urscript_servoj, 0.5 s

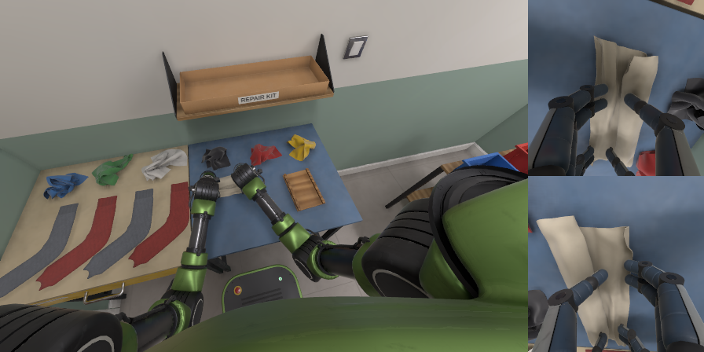R joints -27 7 96 -18 -63 -154, 545 -27 809, 7 0 -100, -100 -5 -7, 22, tips 0 -20 146, 12 19 146, -12 19 147. L joints -18 -1 104 -21 -53 -154, 555 111 815, 23 0 -97, 97 5 23, 22, tips 0 20 145, 12 -19 147, -12 -19 147. Torso joints 613. Base. Camera 100 -15 1604, 51 -12 -85, -23 -97 0
servoj([-0.4646, 0.1148, 1.6839, -0.3190, -1.0970, -2.6865]) # right
rq_move(210) # right
set_thumb([0.000, -0.020, 0.146]) # right
set_index([0.012, 0.019, 0.146]) # right
set_middle([-0.012, 0.019, 0.147]) # right
servoj([-0.3119, -0.0223, 1.8109, -0.3588, -0.9214, -2.6860]) # left
rq_move(211) # left
set_thumb([0.000, 0.020, 0.145]) # left
set_index([0.012, -0.019, 0.147]) # left
set_middle([-0.012, -0.019, 0.147]) # left
set_torso([0.613])
set_base([0.000, 0.000, 0.0000])

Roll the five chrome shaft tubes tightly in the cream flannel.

servoj([-0.4519, 0.1549, 1.6367, -0.2819, -1.1456, -2.7120]) # right
set_thumb([0.000, -0.020, 0.145]) # right
set_index([0.012, 0.020, 0.147]) # right
servoj([-0.3111, -0.0353, 1.7815, -0.3737, -0.8720, -2.6624]) # left
set_index([0.012, -0.020, 0.146]) # left
set_middle([-0.012, -0.018, 0.146]) # left
set_base([0.000, 0.000, -0.0001])
